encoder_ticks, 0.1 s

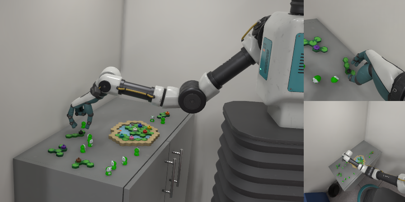R joints 40 7 61 1 -62 6, 649 -309 45, 0 0 -100, 99 -16 0, 35, tips 15 22 125, 24 71 126, 6 72 125, -10 40 66, -21 39 59. Torso joints 367. Base. Camera 390 1076 607, 0 -95 -31, -100 -2 7
2498,2127,2741,2063,1338,2121,35,15,22,125,24,71,126,6,72,125,-10,40,66,-21,39,59,367,0,0,2048

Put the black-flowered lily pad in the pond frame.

2497,2127,2739,2063,1342,2121,33,15,25,125,24,68,126,6,69,126,-10,40,65,-21,39,60,367,0,0,2048
